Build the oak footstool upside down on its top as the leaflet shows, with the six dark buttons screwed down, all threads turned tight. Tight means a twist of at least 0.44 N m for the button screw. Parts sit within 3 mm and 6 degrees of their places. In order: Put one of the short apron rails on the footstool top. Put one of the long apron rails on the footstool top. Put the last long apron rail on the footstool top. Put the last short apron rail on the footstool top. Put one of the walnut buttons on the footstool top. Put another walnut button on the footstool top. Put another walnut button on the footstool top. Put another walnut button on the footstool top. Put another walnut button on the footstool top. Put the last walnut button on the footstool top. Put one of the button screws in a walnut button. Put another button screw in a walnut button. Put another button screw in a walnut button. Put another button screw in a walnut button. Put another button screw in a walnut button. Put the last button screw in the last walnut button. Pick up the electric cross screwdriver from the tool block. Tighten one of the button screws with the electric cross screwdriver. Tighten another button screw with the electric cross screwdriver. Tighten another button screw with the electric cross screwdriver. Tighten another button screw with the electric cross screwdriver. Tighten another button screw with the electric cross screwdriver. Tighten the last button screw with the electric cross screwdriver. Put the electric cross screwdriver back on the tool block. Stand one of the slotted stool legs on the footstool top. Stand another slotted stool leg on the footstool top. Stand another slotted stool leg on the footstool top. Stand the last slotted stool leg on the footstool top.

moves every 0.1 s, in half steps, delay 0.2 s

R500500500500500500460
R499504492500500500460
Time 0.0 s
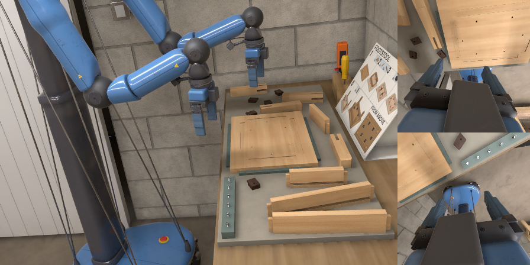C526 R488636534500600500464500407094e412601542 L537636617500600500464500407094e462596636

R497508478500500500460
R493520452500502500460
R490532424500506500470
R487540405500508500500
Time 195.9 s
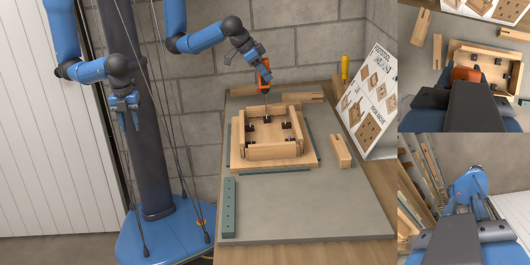C526 R422650574500600500400500508040e366604630 L549634617550586495491500400046e465604675

L500510500
L500512500
L500514500502500501500
hold
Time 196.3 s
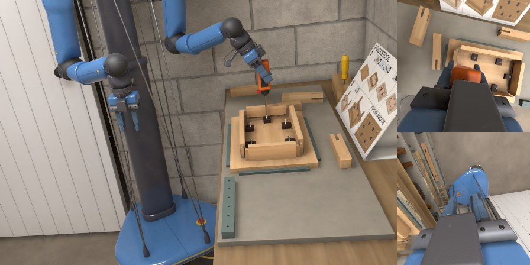C526 R421650574500600500400500508040e366603630 L548635617551586495491500400046e465604675

hold
hold
L501516498
hold
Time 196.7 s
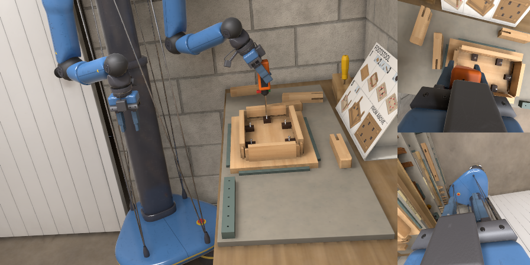C526 R421650574500600500400500508040e366604630 L548635617551586496492500400046e465604675

hold
hold
hold
L500514500
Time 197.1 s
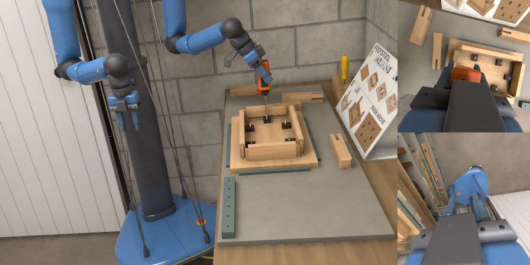C526 R421650575500600500400500508040e366604630 L549635617550586496493500400046e465604675

L500516500
hold
hold
hold
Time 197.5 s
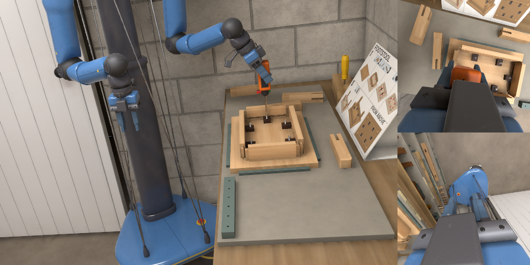C526 R421650574500600500400500508040e366604630 L549636617550586496493500400046e465604675

L500516500
hold
hold
L498516499
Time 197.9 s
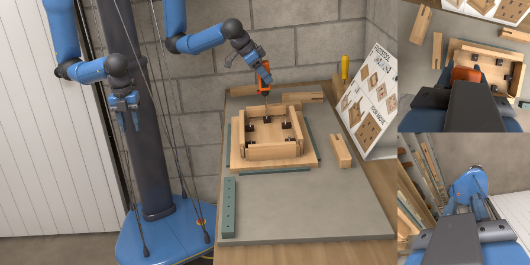C526 R422650574500600500400500508040e366604630 L549636617550586496493500400046e465604675

hold
L500516500
hold
hold
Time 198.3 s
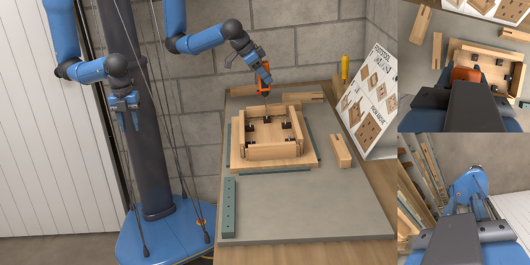C526 R421650574500600500400500508040e366604630 L549636617550586496493500400046e465604675

L498516499
hold
L500516500
hold
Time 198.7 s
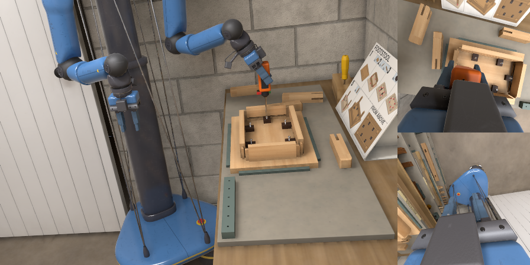C526 R422650574500600500400500508040e366604630 L549637617550586496493500400046e465604675

L500516500
hold
L498516499
hold
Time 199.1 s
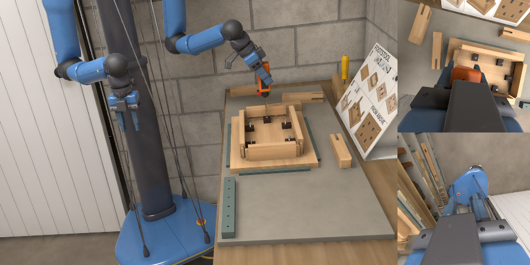C526 R421650574500600500400500508040e366604630 L549637617550586496493500400046e465604675

L500516500
L500516500
L500516500
hold
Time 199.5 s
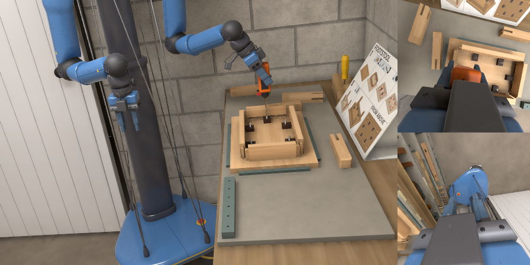C526 R421650574500600500400500508040e366604630 L549638617551586496491500400046e464604675

L502516501
hold
hold
L500516500
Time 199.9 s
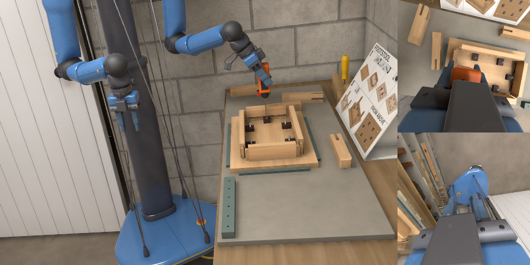C526 R421649574500600500400500508040e366604630 L549638617551586496493500400046e464604675

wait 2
L500508500
L502500501502502501500
L502500501502494501500
L500498503500486500500
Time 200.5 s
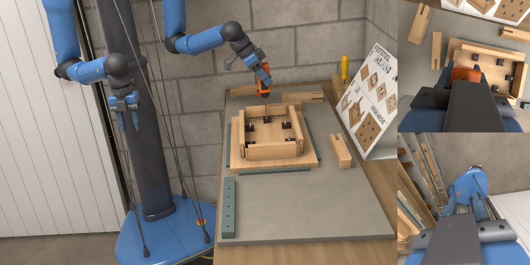C526 R422650574500600500400500508040e366604630 L548638617551586496493500400046e464604675

L500490503500488500500
L499484502
hold
hold
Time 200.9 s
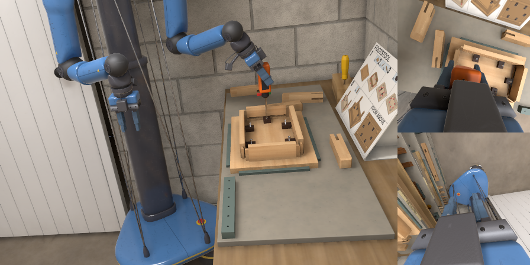C526 R422649574500600500400500508040e366604630 L549637618550586500500500400046e466604674

hold
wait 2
L497482498
L490468493
L468460476500504500500
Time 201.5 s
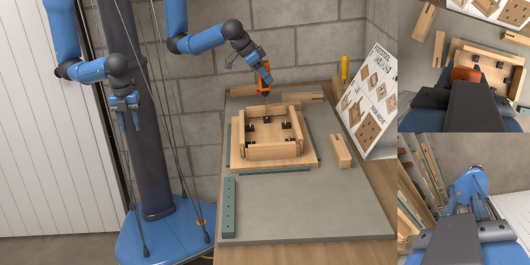C526 R422649574500600500400500508040e366604630 L549636618550587500500500400046e466604674

L445462456500510500500
L431476445500512500500
L430496444500510500500
L451512463500506500500
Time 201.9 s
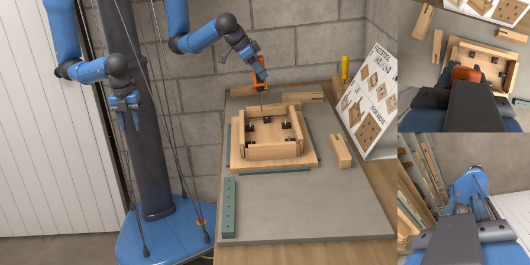C526 R422650574500600500400500508040e366604630 L540628611550586498495500400046e469604675

L476522482
L492516494
hold
L499500502
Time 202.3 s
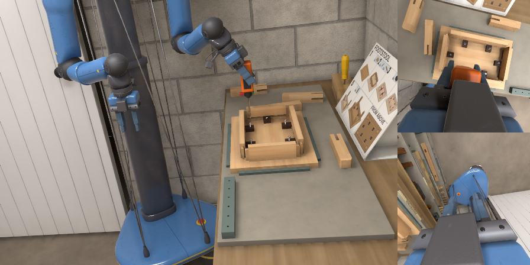C526 R422650574500600500400500508040e366604630 L531631604551586496492501400046e471604676

hold
hold
hold
L500506500500502500500
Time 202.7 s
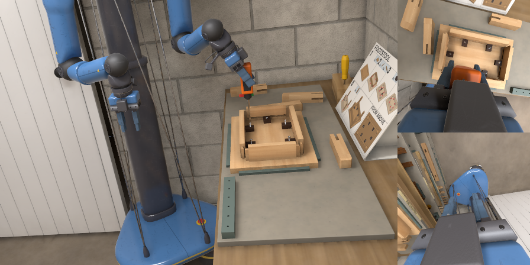C526 R422650574500600500400500508040e366604630 L531631604550586496492500400046e471604676

L500514500
L500514500
L500510500
L499510502
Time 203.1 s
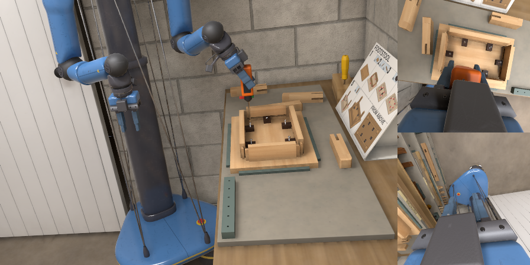C526 R422650574500600500400500508040e366604630 L531634604550586496491500400046e471604677

L499510502
L500512500500500500500
L500514500
hold
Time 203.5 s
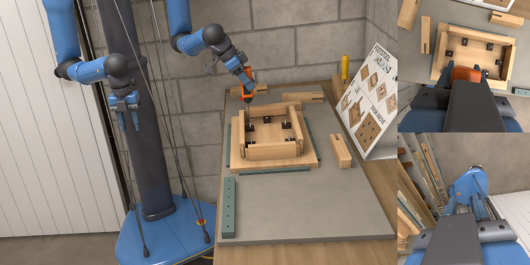C526 R421649574500600500400500508040e366603630 L531635604550586495491500400046e470604677

L502514501
hold
hold
L501516498
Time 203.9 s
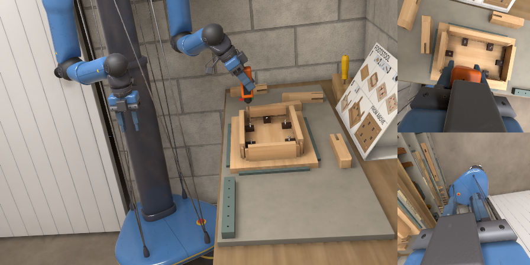C526 R421650574500600500400500508040e366603630 L531635604551586496492500400046e470604677

hold
hold
hold
hold
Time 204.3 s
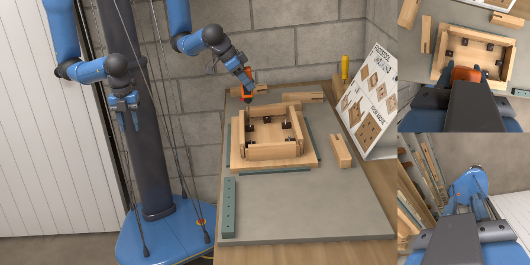C526 R421650575500600499400500508040e366604630 L531635604551586496492500400046e471604677

hold
L500514500
L500514500
hold
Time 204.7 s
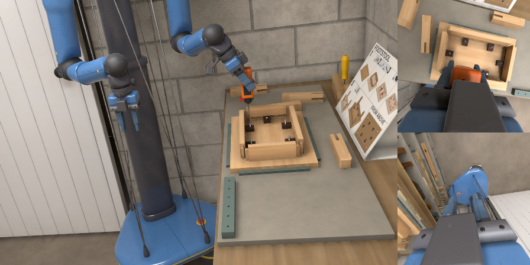C526 R422650575500600500400500508040e366604630 L531636604550586496493500400046e471604677

L500514500
L500514500
L498514499
L498514499
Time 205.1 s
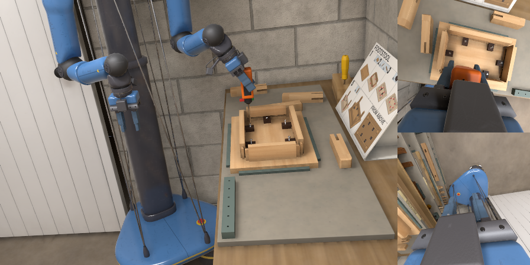C526 R422649574500600500400500508040e366604630 L531636604550586496493500400046e470604677

L500514500
L501514498
hold
L498514499
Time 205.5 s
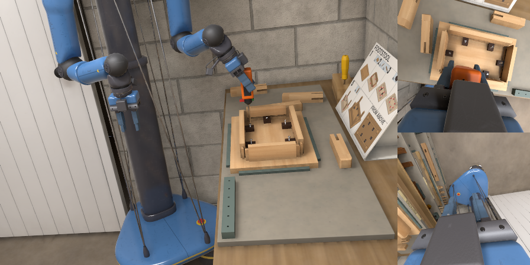C526 R422649575500600499400500508040e366604630 L531636604550586496493500400046e470604677

L498514499
L500514500
L500514500
hold
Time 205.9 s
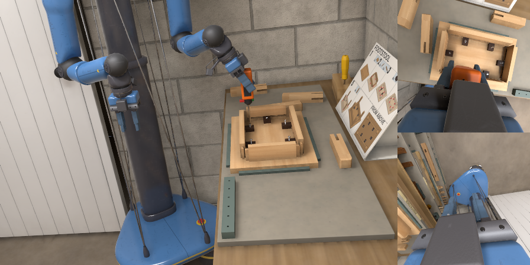C526 R422649575500600500400500508040e366604630 L531637604550586496493500400046e470604677

L500514500
hold
L498514499
L498514499
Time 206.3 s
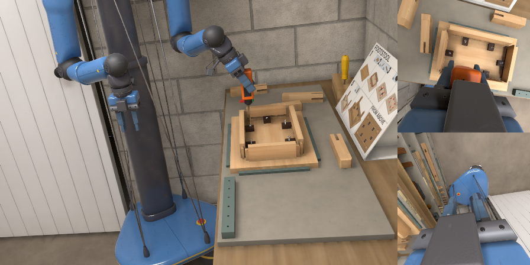C526 R422649574500600500400500508040e366604630 L531637604550586496493500400046e470604677

hold
L500514500
hold
L500514500
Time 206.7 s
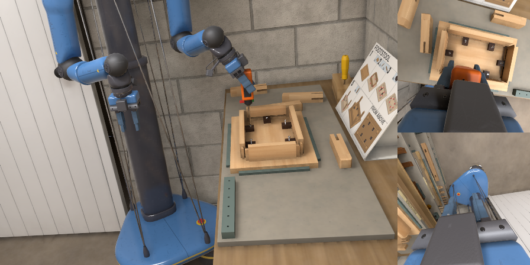C526 R422649575500600500400500508040e366604630 L531637604550586496492500400046e470604677

L500514500
hold
hold
L502514501
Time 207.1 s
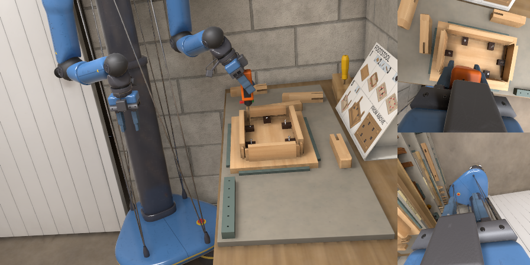C526 R421649574500600500400500508040e366604630 L531638604551586496491500400046e470604678

hold
hold
hold
L500506500
L500500500
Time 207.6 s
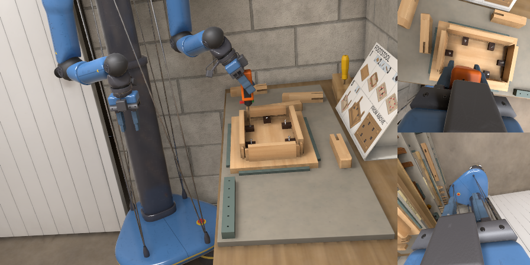C526 R421649574500600500400500508040e366604630 L531638604551586496492500400046e470604677

L502498501499494502500
L500496503500486500500
L499490502500488500500
L499484502
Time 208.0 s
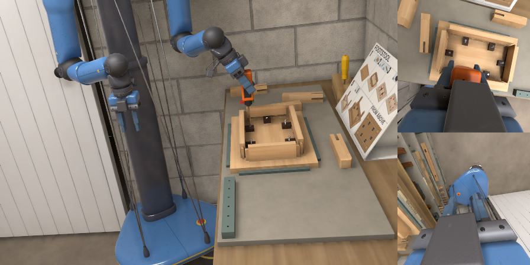C526 R422650574500600500400500508040e366604630 L531638604550587498496500400046e471604676

L500486500
hold
hold
hold
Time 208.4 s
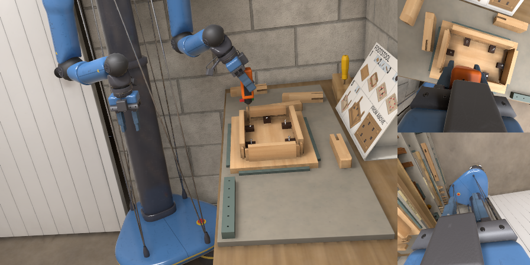C526 R422649574500600500400500508040e366604630 L531636604550587500499500400046e471605675

hold
L498484499
L498468493
L497456465500502500500
L494454432500506500500
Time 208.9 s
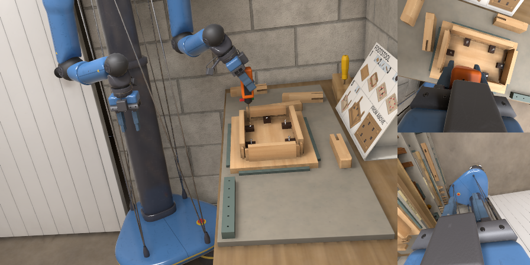C526 R422649574500600500400500508040e366604630 L531634604550587499499500400046e472605674

L490464407500508500500
L490480394500508500500
L490500397500508500500
L491516413500508500500
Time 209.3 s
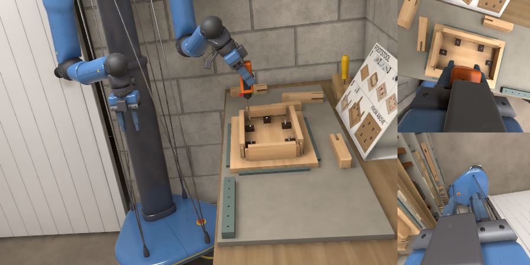C526 R422649574500600500400500508040e366604630 L530625588550586497495500400046e479605657

L493524447
L496526479
L500516497
L499504502
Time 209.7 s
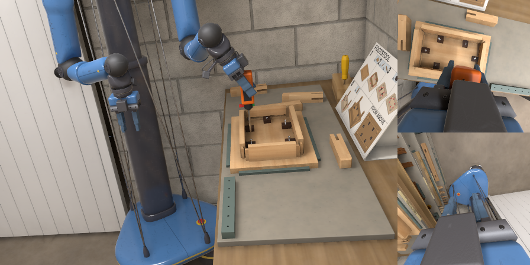C526 R422650574500600500400500508040e366604630 L528630571550586496491501400046e480604648

hold
hold
L500498500
hold
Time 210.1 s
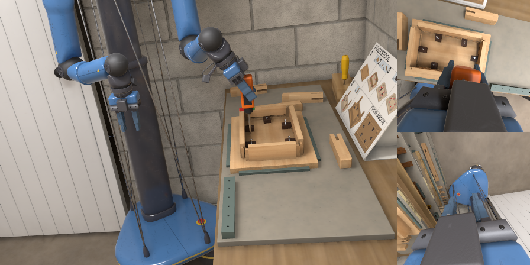C526 R422650574500600500400500508040e366604630 L528631571550586495491500400046e480604648

hold
hold
hold
L499498502
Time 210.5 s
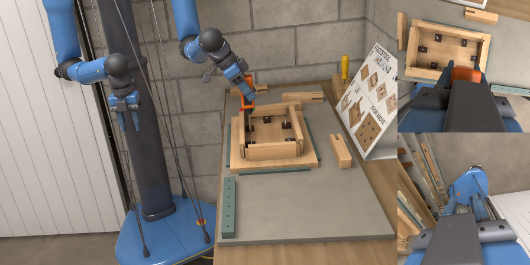C526 R422650574500600500400500508040e366604630 L528631571550586496491500400046e480604648

hold
hold
L500508500
L500516500499500502500
L499514502
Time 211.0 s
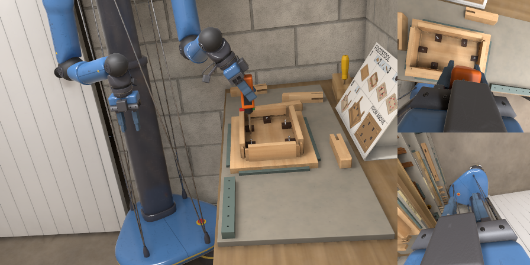C526 R422650574500600500400500508040e366604630 L528632571550586496491500400046e480604648

L499510502
L499510502
L500510500
L500510500
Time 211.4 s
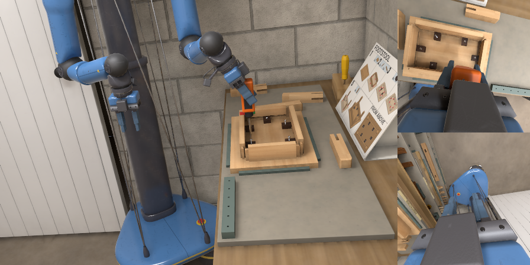C526 R422650574500600500400500508040e366604630 L529635571550587495490500400046e480605649

L500514500
hold
hold
hold
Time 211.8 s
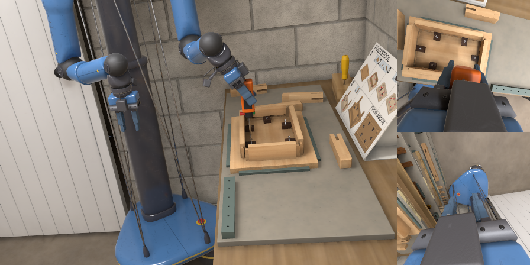C526 R421649575500600499400500508040e366603630 L528635571550586495490500400046e480604649

L500516500
hold
L502518501
hold
